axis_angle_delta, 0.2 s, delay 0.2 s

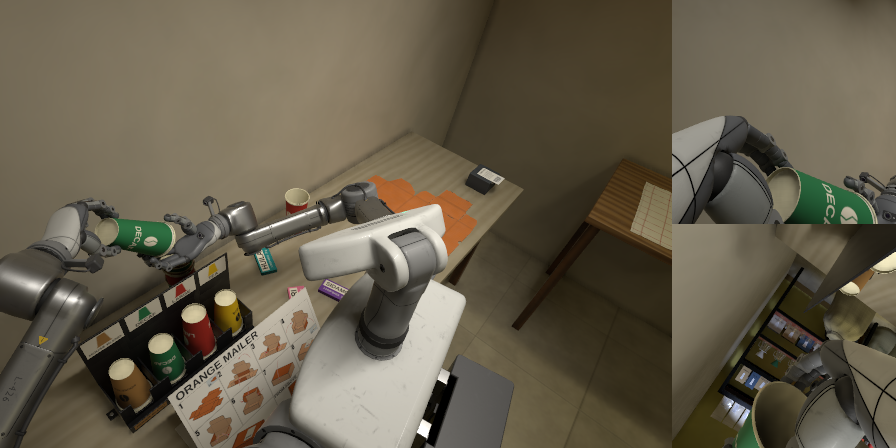R 607 -80 467, 17 68 71, 9 71 -70, 85, tips 11 2 134, 25 104 135, 6 102 136, -12 98 131. L 608 13 556, 8 -63 -77, -73 49 -48, 51, tips 13 -16 134, 26 -83 135, 7 -84 135, -11 -45 62. Base. Camera 17 325 1164, 28 -67 -69, -87 -48 12

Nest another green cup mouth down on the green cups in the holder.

right position: -0.2 -5.1 -2.0; rotation: -0.93 0.09 0.35 8.6; gripper: 10.4; thumb: -0.2 -1.2 -0.1; index: 0.0 0.8 -0.1; middle: 0.0 1.0 0.0; ring: 0.0 1.5 0.0
left position: -0.8 1.3 -0.1; rotation: 0.59 -0.37 -0.72 6.8; gripper: 3.6; thumb: -0.1 -0.8 -0.1; index: 0.0 0.5 -0.1; middle: 0.0 0.3 -0.1; ring: 0.0 0.1 0.1
base: 0.0 0.0 0.0
